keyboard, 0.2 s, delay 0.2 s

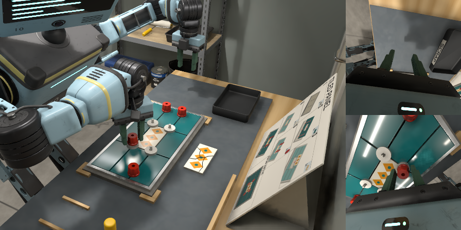R -95 602 777, 0 100 0, -90 0 -44, 39. L 74 544 1159, 1 100 0, 86 -1 -51, 47. Base. Camera 666, 2 55 83, 100 -4 0

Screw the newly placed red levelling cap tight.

R> q26
